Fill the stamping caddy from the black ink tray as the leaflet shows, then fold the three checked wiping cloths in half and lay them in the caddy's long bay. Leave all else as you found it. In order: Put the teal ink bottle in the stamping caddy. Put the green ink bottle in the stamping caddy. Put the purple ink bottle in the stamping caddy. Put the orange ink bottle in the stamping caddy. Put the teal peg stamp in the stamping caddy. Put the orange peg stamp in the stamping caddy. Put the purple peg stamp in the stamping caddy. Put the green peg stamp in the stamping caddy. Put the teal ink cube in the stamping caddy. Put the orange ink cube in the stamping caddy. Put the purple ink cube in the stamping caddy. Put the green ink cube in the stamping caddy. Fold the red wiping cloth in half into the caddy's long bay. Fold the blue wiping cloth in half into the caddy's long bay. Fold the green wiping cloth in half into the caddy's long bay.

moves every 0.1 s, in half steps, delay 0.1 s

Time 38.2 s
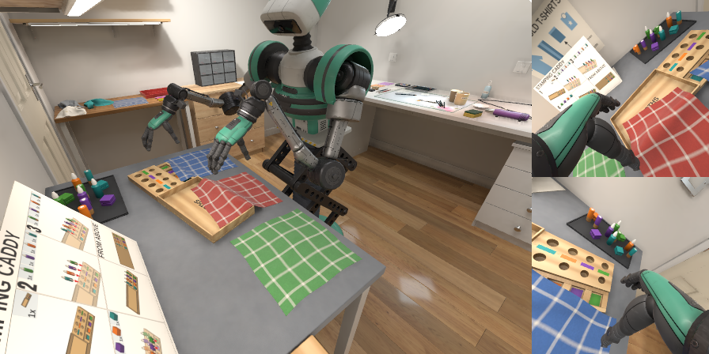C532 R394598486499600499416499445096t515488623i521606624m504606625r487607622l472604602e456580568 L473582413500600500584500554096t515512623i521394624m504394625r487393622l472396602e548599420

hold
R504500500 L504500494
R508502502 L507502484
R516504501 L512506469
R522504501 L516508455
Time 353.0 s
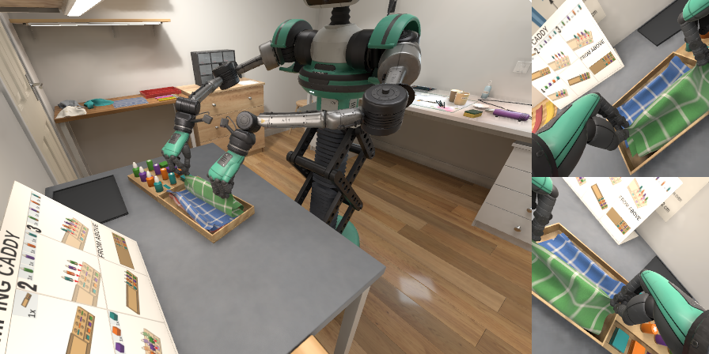C532 R429602432510599505444510418000t515542623i525545624m504547623r490543556l478542551e460541531 L468602400504599510577490564000t515466625i523452625m506454625r489457556l478458551e568540393

R489510489502500498500 L489508487502500498500
R489508489502500498500 L487508487502500498500
R489508489502500498500 L487510485502500498500
R489510487504500500500 L487510487502500498500
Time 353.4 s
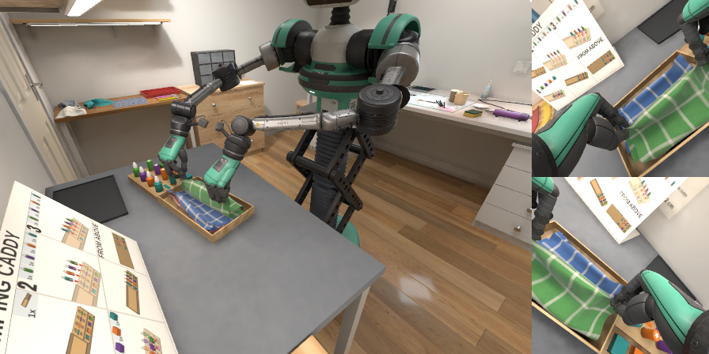C532 R427604430511599507444512418000t515542623i525545624m504547623r490543556l478542551e460542526 L466604397506599512576488563000t515466625i523452625m506454625r489457556l478458551e565540395

R489510487504500500500 L487510487502500498500
R491510486 L489508487502500498500
R489508489502500498500 L489508487502498498500
R489508489504500498500 L489508487502498498500
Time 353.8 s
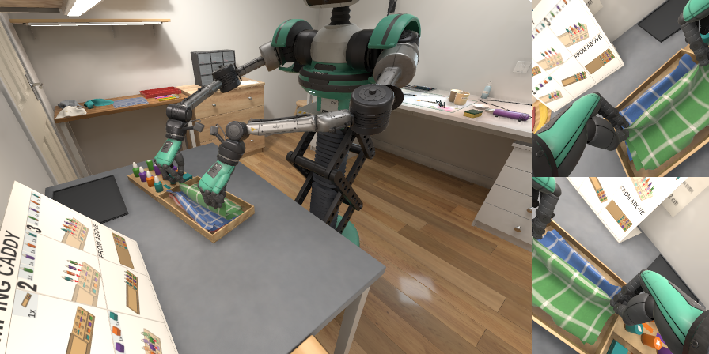C532 R425606428512599509445514418000t515542623i525545624m504547623r490543556l478542551e461542522 L463606394508599513576485563000t515466625i523452625m506454625r489457556l478458551e563541396

R489508491504500498500 L489506489502500498500
R493508490504500498500 L491506488502500498500
R493506490 L491506490502500498500
R491506490502500500500 L491506490502500498500
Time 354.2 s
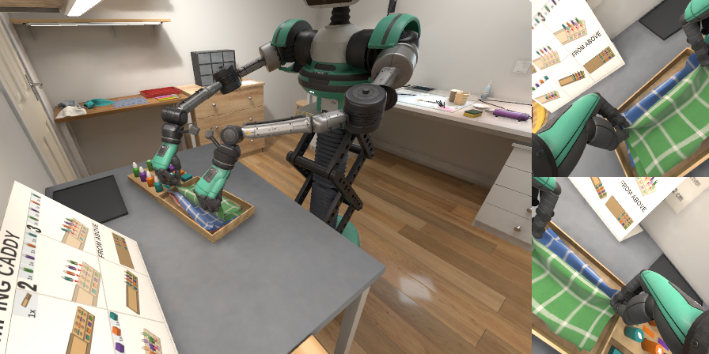C532 R423608425514598512445518418000t515542623i525545624m504547623r490543556l478542551e463542516 L461608392510598515576483563000t515466625i523452625m506454625r489457556l478458551e560541399

hold
hold
R502500500500500500500
hold
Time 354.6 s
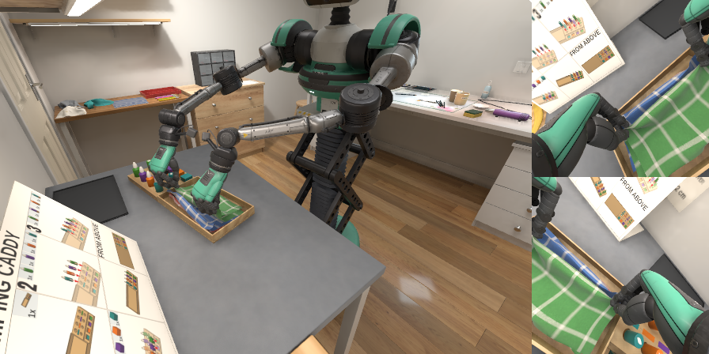C532 R422609424514598512445518419000t515542623i525545624m504547623r490543556l478542551e464542513 L460608391511598516576482563000t515466625i523452625m506454625r489457556l478458551e558541400

L500500500500500498500
hold
hold
R500498502
hold
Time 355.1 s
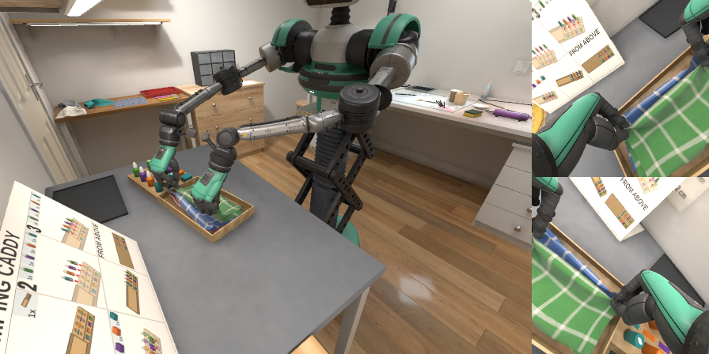C532 R422609424515598512445518419000t515542623i525545624m504547623r490543556l478542551e464542513 L460609391511598516575481563000t515466625i523452625m506454625r489457556l478458551e557541401

R498500498 L500498498
R498500494 L498500494
R496500492 L493500490
R496500492 L493500490
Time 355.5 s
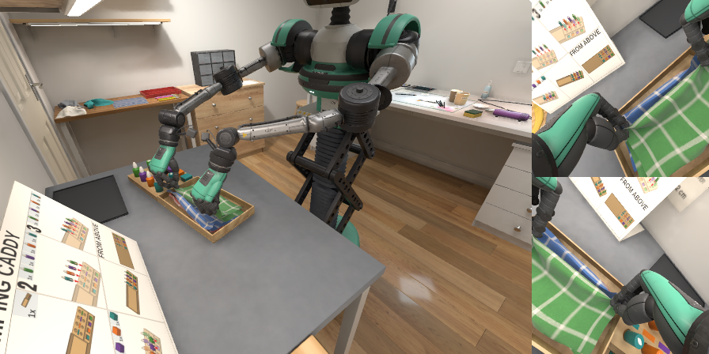C532 R422609424515598512445518419000t515542623i525545624m504547623r490543556l478542551e464542513 L460608390511598516575481563000t515466625i522452625m506454625r489457556l478458551e557541401

R496500492 L493500490
R496498492 L495500490
L496500494
hold
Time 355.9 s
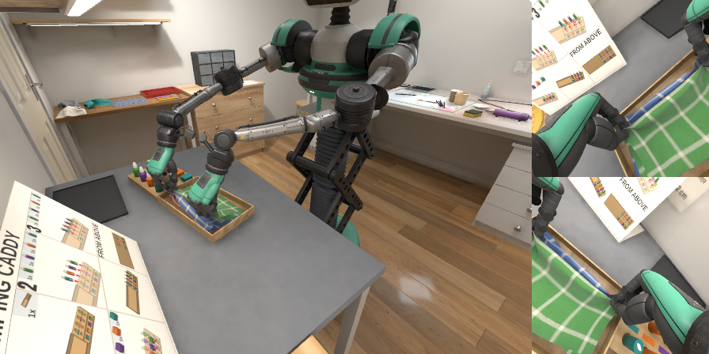C532 R421609422515598512445519419000t515542623i525545624m504547623r490543556l478542551e465542510 L458609388512598516575481563000t515466625i522452625m506454625r489457556l478458551e555540402

R500500500
R500500500 L500498500
hold
hold
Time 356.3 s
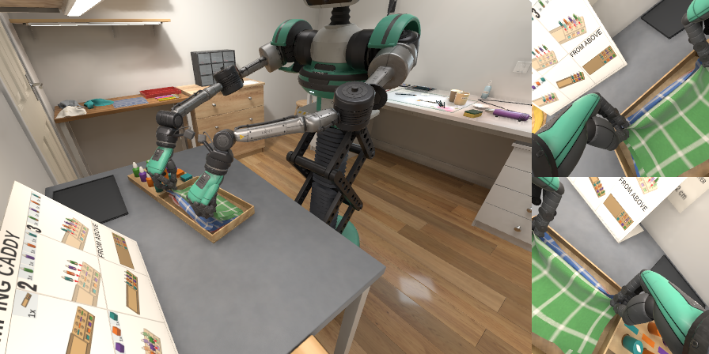C532 R420609422515598512445518419000t515542623i525545624m504547623r490543556l478542551e465542509 L458609387511598516575481563000t515466625i522452625m506454625r489457556l478458551e555540403

Rt503520490i494490495 Li496515493m499512492
Rt502512495i497496498m502497497r500499502l500499501 Lt502479492i499507497m500505495r500501502l500501501
Rt500496500i499511501m502509500r500497504l501498505 Lt501495497i501492500m501490499r500502506l501501503
Rt499485502i499520501m501517501r500499506 Lt500507499i501484501m500482500l501502507
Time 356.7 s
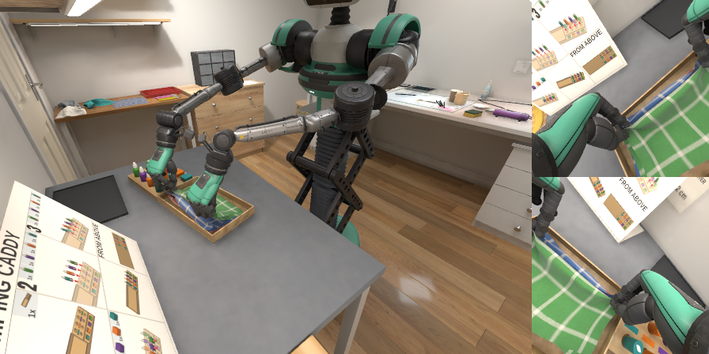C532 R420609422514598512445518419000t516542622i525547624m505549624r490542557l478542552e465542509 L458609387511598516575481563000t516465624i524451625m506452625r490458557l478459551e555540403

Rt498482502i499518501m501519502r500499504 Lt499511500i500484500m499482500l501501505
Rt499485502i500514501m501515502r500500503 Lt499512502i499485500m499485501r500500502
Rt500494500i499506500m501506501r500500502l500500502 Lt499506501i499493499m500494500r500500502l500500502
Rt500499500r500500502 Lt500501501i500497500
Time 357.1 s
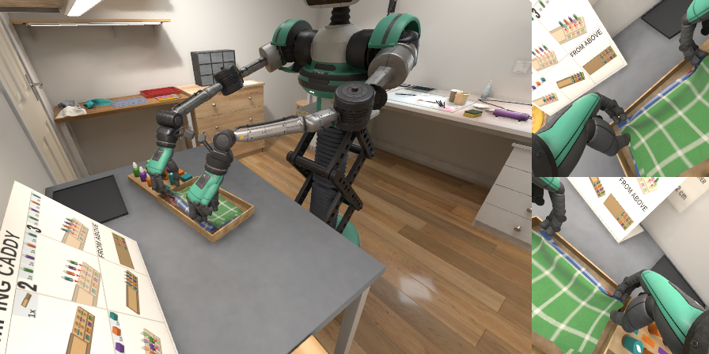C532 R420609422514598512445518419028t515525624i524567626m506569625r490541563l478540556e465542509 L458609387511598516575481563028t515475624i523432625m506431625r490459563l479460557e555540403

Rm500499500r500500502 Lr500500502l500500502
Rr500500502l500500502 Lt500499500r500500502
hold
Lr500500502l501500501
Rr500499501l501499501
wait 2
R500490500 L500490500500500502500
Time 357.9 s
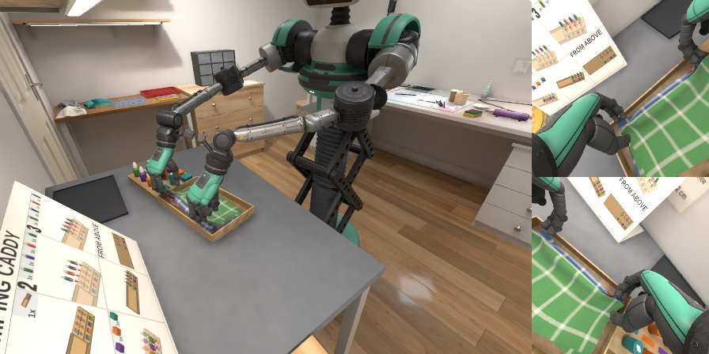C532 R420609422514598512445518419027t515526624i523568625m506568625r490540566l479539560e465542509 L458609388511598516575481563027t515474624i524432625m506431625r490459566l479461560e555540403

R500480500498500500500 L502480500498500504500
R500472500496500502500 L502474502496500504500
R502472504496500504500 L504472502496500504500
R504472504494500502500 L502472504496500504500
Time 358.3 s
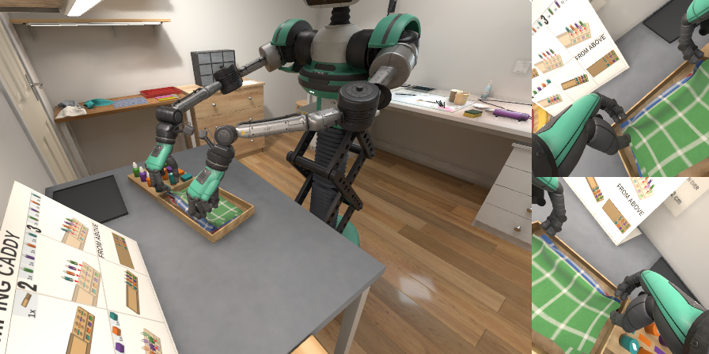C532 R420605422513599511445517418027t515526624i523568625m506568625r490540566l479539560e464541511 L458605388509599514576484563027t515474624i524432625m506431625r490459566l479461560e557540401

R504472504494500502500e487488525 L506472502496500504500e515486483
R508470506494500504500 L510470505496500504500e521484479
R513464509492500504500 L514464507494500506500
R519464515492500504500 L519462511494500508500
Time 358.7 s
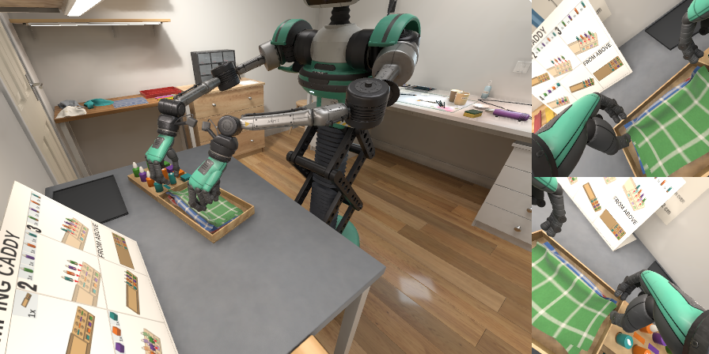C532 R422599423510599507444511418027t515526624i523568625m506568625r490540566l479539560e461539517 L460599388506599511576488564027t515474624i524432625m506431625r490459566l479461560e560537397

R519462517490500505500 L523460513494500508500
R521462517490500507500 L523462513492500508500
R519464515492500506500 L521464513492500508500
R517470511494500504500 L519472511
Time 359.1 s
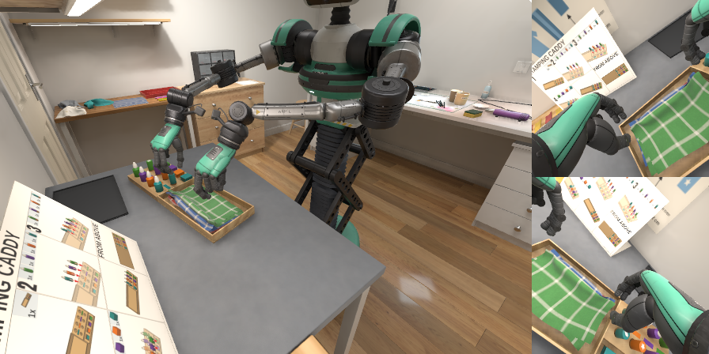C532 R426590426505600499444502417027t515526624i523568625m506568625r490540566l479539560e459538529 L464590391498600505577498564027t515474624i524432625m506431625r490459566l479461560e569535391

R510478507494500502500 L514480507498500504500
R506488504 L506488504498500502500
R502496502 L502496502
hold
